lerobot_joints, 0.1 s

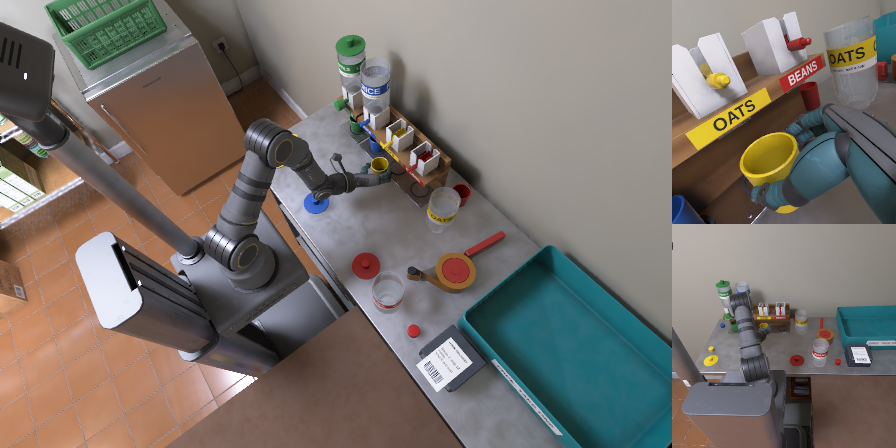R joints -19 46 -3 123 34 -60 69, 558 59 80, 82 38 -42, 42 -91 0, 47, tips 13 7 105, 18 67 105, 3 67 105. Torso joints 586. Base. Camera 133 -492 1082, 17 42 -89, 81 -58 -12
{"j1.pos": -18.8, "j2.pos": 45.8, "j3.pos": -3.1, "j4.pos": 122.9, "j5.pos": 34.0, "j6.pos": -59.6, "j7.pos": 69.5, "grip.pos": 59, "thumb_x.pos": 12.9, "thumb_y.pos": 7.1, "thumb_z.pos": 104.6, "index_x.pos": 17.8, "index_y.pos": 67.2, "index_z.pos": 105.1, "middle_x.pos": 3.2, "middle_y.pos": 67.1, "middle_z.pos": 105.2, "t1.pos": 586.2, "forward.pos": 0.0, "left.pos": 0.0, "turn_left.pos": 0.0}

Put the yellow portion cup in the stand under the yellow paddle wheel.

{"j1.pos": -17.9, "j2.pos": 48.4, "j3.pos": -3.5, "j4.pos": 117.7, "j5.pos": 33.8, "j6.pos": -56.6, "j7.pos": 68.2, "grip.pos": 40, "thumb_x.pos": 13.7, "thumb_y.pos": 21.2, "thumb_z.pos": 103.6, "index_x.pos": 17.6, "index_y.pos": 57.8, "index_z.pos": 104.1, "middle_x.pos": 3.3, "middle_y.pos": 61.8, "middle_z.pos": 104.2, "t1.pos": 586.1, "forward.pos": 0.1, "left.pos": -0.1, "turn_left.pos": 0.0}
